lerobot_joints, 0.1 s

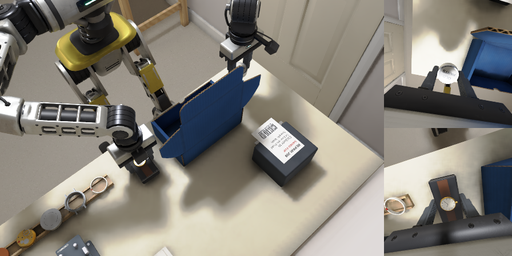R joints 102 36 -112 93 -81 75 -123, 476 -165 882, 0 0 -100, 4 100 0, 55. L joints 85 42 -71 94 -92 106 -129, 472 203 972, 0 0 -100, 0 -100 0, 45. Torso joints 364. Camera 887 -253 1682, -43 28 -86, 63 77 -6
{"right_j1.pos": 101.9, "right_j2.pos": 35.8, "right_j3.pos": -111.7, "right_j4.pos": 93.3, "right_j5.pos": -80.8, "right_j6.pos": 74.9, "right_j7.pos": -123.0, "right_grip.pos": 50, "left_j1.pos": 84.9, "left_j2.pos": 42.0, "left_j3.pos": -71.0, "left_j4.pos": 94.3, "left_j5.pos": -92.5, "left_j6.pos": 105.9, "left_j7.pos": -128.7, "left_grip.pos": 41, "t1.pos": 364.3}

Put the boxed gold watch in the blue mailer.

{"right_j1.pos": 104.6, "right_j2.pos": 35.4, "right_j3.pos": -110.5, "right_j4.pos": 93.9, "right_j5.pos": -79.3, "right_j6.pos": 78.2, "right_j7.pos": -121.7, "right_grip.pos": 40, "left_j1.pos": 84.9, "left_j2.pos": 42.0, "left_j3.pos": -71.0, "left_j4.pos": 94.3, "left_j5.pos": -92.5, "left_j6.pos": 105.9, "left_j7.pos": -128.7, "left_grip.pos": 33, "t1.pos": 364.4}
